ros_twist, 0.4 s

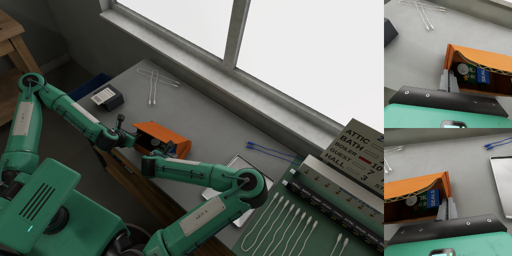R 515 -109 915, 71 -4 -70, -5 -100 1, 3. L 524 106 917, 71 -3 -70, -4 -100 0, 2. Base. Camera 46 -413 1888, 54 26 -80, 47 -88 4

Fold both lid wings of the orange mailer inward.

right_twist: {linear: {x: -0.004, y: -0.001, z: 0.005}, angular: {x: 0.00, y: -0.01, z: 0.00}}
right_gripper: {position: 0.016}
left_twist: {linear: {x: 0.000, y: 0.000, z: 0.000}, angular: {x: 0.00, y: 0.00, z: 0.00}}
left_gripper: {position: 0.000}
cmd_vel: {linear: {x: 0.000, y: 0.000}, angular: {z: 0.000}}
